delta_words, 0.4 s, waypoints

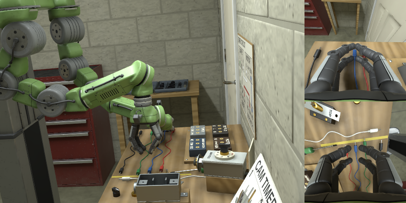R -64 453 1113, -2 100 -8, -97 0 23, 17, tips 18 -17 146, 18 16 147, -18 16 147, -18 -16 147. L 6 506 1487, 15 47 87, 99 -2 -16, 0, tips 18 6 148, 18 -7 148, -18 -10 147, -18 8 147. Base. Camera 544, -3 25 97, 99 10 0

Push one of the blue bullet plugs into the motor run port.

R left 1 down 1 away 1 tipnear 2 open 1t500499500i500500500m500500500r500500500 L left 2 up 14 near 3 tipnear 17 ccw 2 tipleft 1t500483491i500524486m500525488r500476488 B500500500
